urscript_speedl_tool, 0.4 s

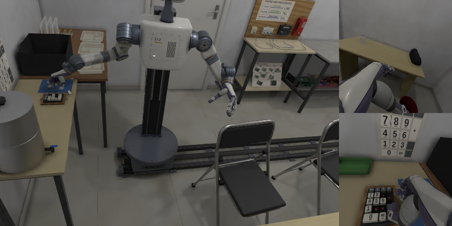R -600 907 1263, -11 88 -47, -98 -1 21, 9, tips 17 30 107, 17 65 108, 6 43 73, -10 40 66, -22 39 59. L 339 680 951, -60 56 -57, -65 8 76, 96, tips 15 12 123, 21 -106 124, 4 -106 125, -13 -107 122, -28 -104 102. Base. Camera 955, 8 62 78, 99 -13 0

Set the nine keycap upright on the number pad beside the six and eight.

speedl(in_tool([-0.059, 0.131, -0.018, -0.72, 0.01, 1.34]), a=5) # right
rq_move(230) # right
set_thumb([0.000, 0.000, 0.000]) # right
set_index([0.000, 0.000, 0.000]) # right
set_middle([0.000, 0.000, 0.000]) # right
set_ring([0.000, 0.000, 0.000]) # right
set_little([0.000, 0.000, 0.000]) # right
speedl(in_tool([0.000, 0.000, 0.000, 0.00, 0.00, 0.00]), a=5) # left
rq_move(0) # left
set_thumb([0.000, 0.000, 0.000]) # left
set_index([0.000, 0.000, 0.000]) # left
set_middle([0.000, 0.000, 0.000]) # left
set_ring([0.000, 0.000, 0.000]) # left
set_little([0.000, 0.000, 0.000]) # left
set_base([0.000, 0.000, 0.000])
